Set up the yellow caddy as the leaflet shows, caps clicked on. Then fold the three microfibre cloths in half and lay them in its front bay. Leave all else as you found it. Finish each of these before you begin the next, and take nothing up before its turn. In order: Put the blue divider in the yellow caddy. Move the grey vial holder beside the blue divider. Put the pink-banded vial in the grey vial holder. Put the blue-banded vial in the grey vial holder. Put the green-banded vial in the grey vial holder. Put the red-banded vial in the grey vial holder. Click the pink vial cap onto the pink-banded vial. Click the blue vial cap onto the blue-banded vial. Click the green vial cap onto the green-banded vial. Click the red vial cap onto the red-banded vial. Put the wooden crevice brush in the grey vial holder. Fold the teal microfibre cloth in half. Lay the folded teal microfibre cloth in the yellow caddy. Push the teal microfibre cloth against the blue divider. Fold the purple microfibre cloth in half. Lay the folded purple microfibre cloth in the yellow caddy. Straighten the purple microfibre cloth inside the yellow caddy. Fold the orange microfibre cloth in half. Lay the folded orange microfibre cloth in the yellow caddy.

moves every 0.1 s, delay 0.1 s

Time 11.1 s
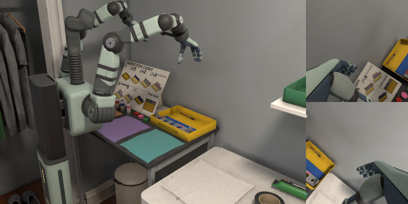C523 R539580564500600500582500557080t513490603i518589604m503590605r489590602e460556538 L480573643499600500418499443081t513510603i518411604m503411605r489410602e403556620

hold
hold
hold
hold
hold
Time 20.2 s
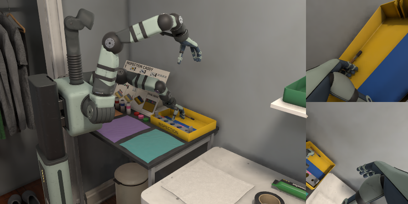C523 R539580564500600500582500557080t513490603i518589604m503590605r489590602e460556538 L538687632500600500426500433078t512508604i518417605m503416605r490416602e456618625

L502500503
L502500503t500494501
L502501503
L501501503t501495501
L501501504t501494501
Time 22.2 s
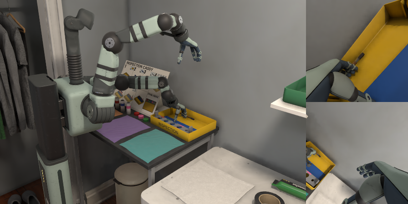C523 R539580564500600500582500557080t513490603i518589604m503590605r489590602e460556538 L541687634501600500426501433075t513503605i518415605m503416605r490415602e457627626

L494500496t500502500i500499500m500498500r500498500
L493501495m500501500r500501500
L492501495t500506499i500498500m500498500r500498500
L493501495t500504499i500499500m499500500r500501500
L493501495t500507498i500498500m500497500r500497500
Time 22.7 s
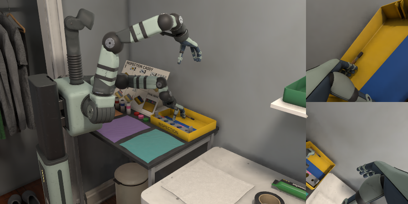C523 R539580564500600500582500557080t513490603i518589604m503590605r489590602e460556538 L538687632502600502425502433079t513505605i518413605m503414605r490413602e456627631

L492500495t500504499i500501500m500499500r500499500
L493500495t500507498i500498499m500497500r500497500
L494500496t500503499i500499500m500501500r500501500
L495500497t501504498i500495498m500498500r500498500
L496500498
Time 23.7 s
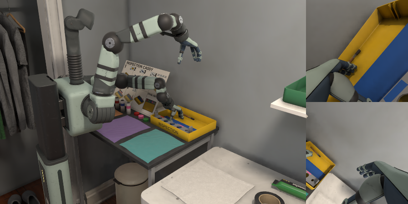C523 R539580564500600500582500557080t513490603i518589604m503590605r489590602e460556538 L535687629502600502425503433081t514512603i518411604m503411605r489410602e455627634

hold
hold
hold
L498501500
hold
L498502500
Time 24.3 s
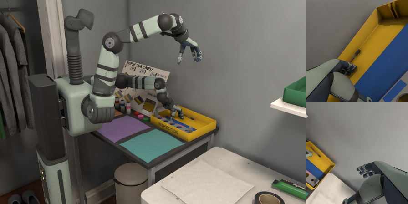C523 R539580564500600500582500557080t513490603i518589604m503590605r489590602e460556538 L535687629502600502425503433081t513511603i518411604m503411605r489410602e455627634

L498502500
L498502500
L499501500t500498501
L499501500
L498502500
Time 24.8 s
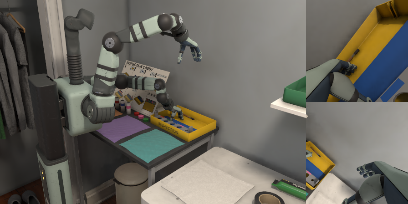C523 R539580564500600500582500557080t513490603i518589604m503590605r489590602e460556538 L535688629502600502425503433081t513512603i518411604m503411605r489410602e455628634

L498503500t500497501
L499499501
L499499501
hold
hold
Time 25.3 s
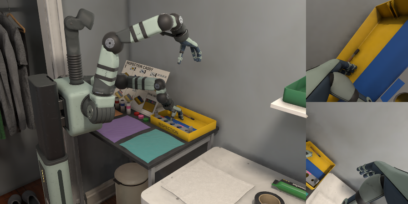C523 R539580564500600500582500557080t513490603i518589604m503590605r489590602e460556538 L535688629502600502425503433081t512511603i518411604m503410605r489410602e455628634

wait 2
Lt500497501i500502501m500502500r500502500
Lt500498500i500501500m500501500r500506500
Lt500491503i500505502m500503501r500506500
Lt500483504i500508502m500505501
Lt501479504i500510503m500506501
hold
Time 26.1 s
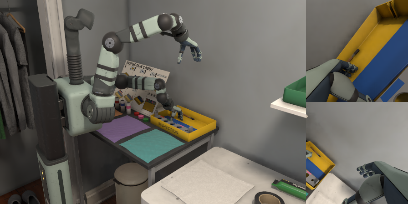C523 R539580564500600500582500557080t513490603i518589604m503590605r489590602e460556538 L535688629502600502425503433076t512504605i518418606m503414606r490416602e455628634

Lt501482502i500508501m500506500r500503500
L500501502500499500500r500504500
L500501502
Lt501486500i500504500m500503500r500503500
hold
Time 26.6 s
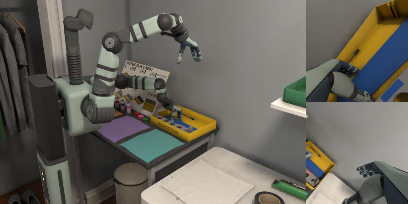C523 R539580564500600500582500557080t513490603i518589604m503590605r489590602e460556538 L535688629501600501426501433061t512497607i518425607m503421606r490420602e455628633

Lt502485500
Li500505500m500502500r500502500
Lt502485499
hold
Lt502484499i500505499m500501499r500501500
Lt502484499i499507499m500502499r500502500
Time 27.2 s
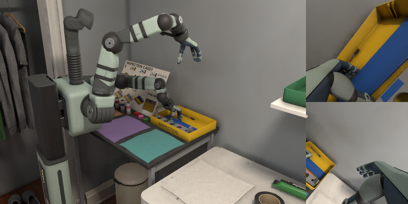C523 R539580564500600500582500557080t513490603i518589604m503590605r489590602e460556538 L535688629501600501426501433059t512496606i518426607m503424606r490422602e455627633

Lt502483499m500503499r500503500
Lt502482499i500508500m500504500r500503500
Lt502481499i500509500r500503500
hold
Lr500503500
hold
hold
Lt502480498
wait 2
Lt502479498i500510499m500504499
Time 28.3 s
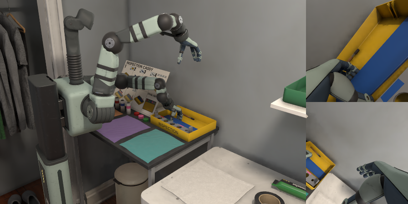C523 R539580564500600500582500557080t513490603i518589604m503590605r489590602e460556538 L535688629501600501426501433058t512496605i517426606m503425605r490426602e455628633

hold
L499500502
L499499502500500499500t503478498i500511499m500505500
L499497501
L499496500
L499495500
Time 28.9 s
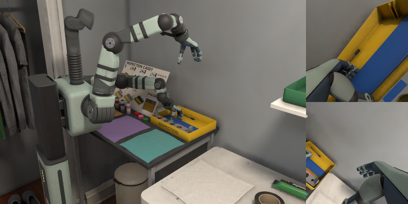C523 R539580564500600500582500557080t513490603i518589604m503590605r489590602e460556538 L535687629501600501426502433057t514495605i518426605m503425605r490426602e455627634

L498495500500500499500t499479498r500503500
L498495500
L498495500
L499496500
L499497500500500499500
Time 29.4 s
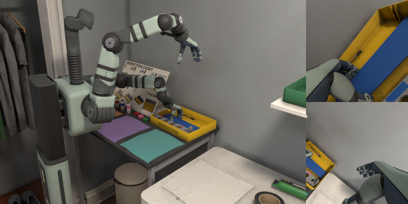C523 R539580564500600500582500557080t513490603i518589604m503590605r489590602e460556538 L535685629502600501426502433057t513495605i518426605m503425605r490426602e455626634

hold
hold
hold
L498497500
L498495500
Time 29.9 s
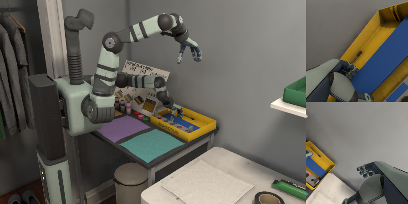C523 R539580564500600500582500557080t513490603i518589604m503590605r489590602e460556538 L535685629503600501426503433057t513495605i518426605m503425605r490426602e455626634

L498492500500500500500
L498490500
L498488500t499479498i499512500
L498487500
L498486500500500500500
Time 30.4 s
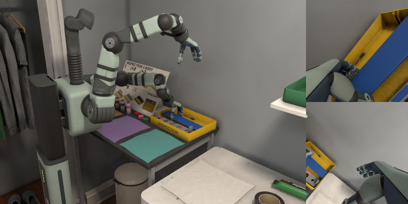C523 R539580564500600500582500557080t513490603i518589604m503590605r489590602e460556538 L535680629502600502426503433057t513495605i517426605m503425605r490426602e455624634

L497486500
L497486500
L498486500
L498487500
L498487500
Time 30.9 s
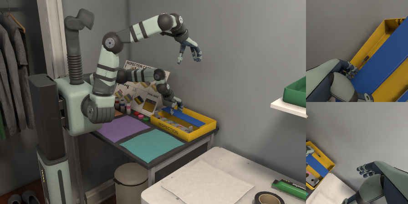C523 R539580564500600500582500557080t513490603i518589604m503590605r489590602e460556538 L535673629502600502426503433057t512495605i517426606m503425605r490426602e455619633

L498487500
L498489500
L498491500500500501500
L498494500
hold
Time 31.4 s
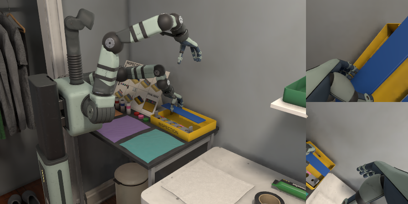C523 R539580564500600500582500557080t513490603i518589604m503590605r489590602e460556538 L535668629501600502426502433057t512495605i517426606m503425605r490426602e455616631

L498498500
hold
hold
R498502502 L496495500500500499500
R499506505 L494490500t499479498i500513499m501506499
R500510509500499500500 L492484500500501499500e497488505
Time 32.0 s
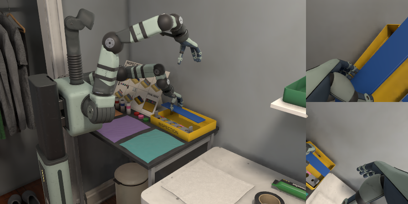C523 R539581564500600500582500558080t513490603i518589604m503590605r489590602e460556539 L534667629502600502426503433057t512495605i517426606m503425605r490426602e455615631

R501513511 L489479499500501499500e494478505
R502516513500499499500 L487475499e492473504
R502518514500499499500 L485473499500500499500e490471504
R503519515500499500500 L484472501501501499500e488472506
R503519516500499500500 L484474503501501499500e488475507
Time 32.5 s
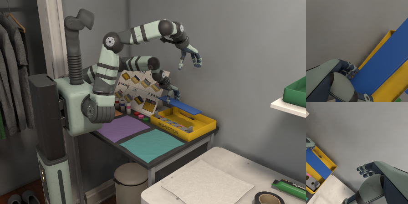C523 R541589571500600500581500559080t513490603i518589604m503590605r489590602e459557546 L529655628503600503425504434057t511495605i517426605m504425605r490426602e451603634

R503519516500498500500 L485475506e486477509
R503519515 L484477510500500499500e486479511
R502519515500499499500 L483479512501500498500e483478512
R502519516500499499500 L483481515e481478512
R502519516500499500500 L482481518e480479512
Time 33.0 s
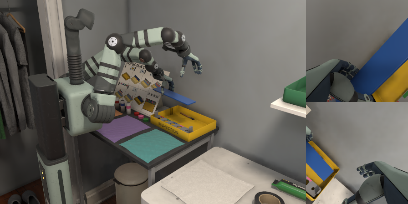C523 R544600580500600500579500561080t513490603i518589604m503590605r489590602e460560555 L521643633506600504424507435057t511495605i517427605m504425605r490426602e443590640

R503519515500499500500 L482482520500500499500e477478512
R503519515500498500500 L482483520501500499500t502479498i500512500e476478510
R503519515 L482483520501500499500e476480508
R503519515500499499500 L482483520501500499500e475481507
R502519515500499499500 L481484520501500499500e475482506
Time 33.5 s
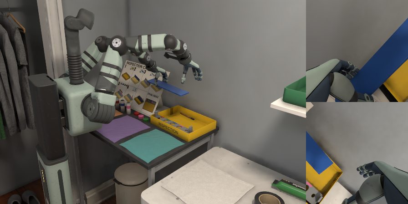C523 R546611588500600500578500563080t513490603i518589604m503590605r489590602e462563561 L512634644507600506425509435057t512495605i518426606m504425605r490426602e430578646

R503519515500499500500 L481483521e475485507
R503520515500498500500 L482483520500500499500e476487506
R503520515e507505505 L483483520501500499500e477490507
R503519515e507505503 L482484520501500499500
R503519515500499500500e508506503 L482484520501500499500
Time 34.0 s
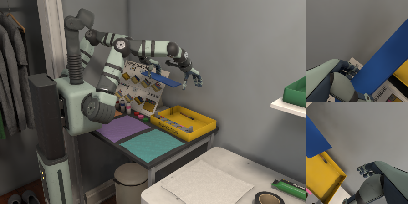C523 R548622597500600500576500565080t513490603i518589604m503590605r489590602e465567567 L502625655509599507425511435057t512495605i518426606m504425605r490426602e416569649

R503519515e509505503 L482484520501500499500
R503517513500499499500e509503501 L484485518501500499500
R503515510500499499500e508503499 L486487515
R502511507500499500500e508503499 L489489510500500499500
R501507505e507502500 L493492507
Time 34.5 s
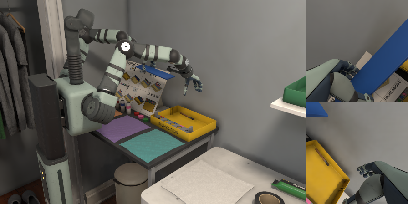C523 R550632604500600500575500566080t513490603i518589604m503590605r489590602e469569567 L494618665510599509425513436057t512495605i518426606m504425605r490426602e405568654

R500503502e504501500 L496496503
hold
L499499499
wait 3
R498499499
L500499498
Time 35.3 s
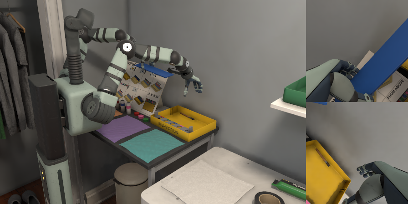C523 R551633605500600500575500567080t513490603i518589604m503590605r489590602e470569567 L493616666511599509425514436057t512495605i518426606m504425605r490426602e403567656

R498499499
L499499499
R499499499
hold
R499501501
R498506504
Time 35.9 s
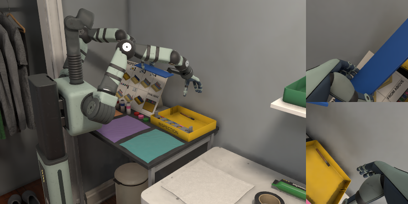C523 R551633605500600500575500567080t513490603i518589604m503590605r489590602e469569567 L493616666511599509425514436057t512495605i518426606m504425605r490426602e403567655

R496512509e503503502
R495517513e505503501
R495521517e507505503
R495526520e509507504
R494529521e511509504
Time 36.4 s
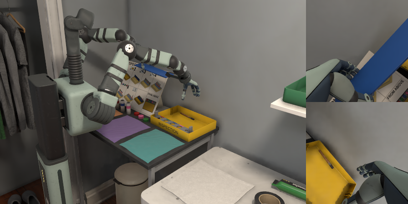C523 R549642612500600500575500567080t513490603i518589604m503590605r489590602e471570568 L493616666511599509425514436057t512495605i518426606m504425605r490426602e403567655

R494529521e512510504
R494528521e514511505
R494528522500499499500e515513505
R494529522e514516509
R495529521e512519513
